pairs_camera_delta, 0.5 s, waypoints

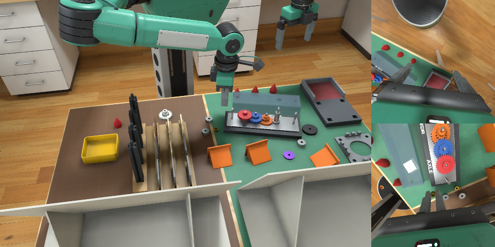R 123 -74 965, 5 73 68, -17 68 -72, 13. L 362 -277 1034, 4 73 68, 90 -32 29, 110. Camera 673, -5 -73 -68

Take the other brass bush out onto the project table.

R: position x=-14 y=+29 z=+41 rotation rx=+0.2 ry=-0.1 rz=+0.1 grip=-13 | L: position x=+0 y=+0 z=+0 rotation rx=+0.0 ry=+0.1 rz=+0.0
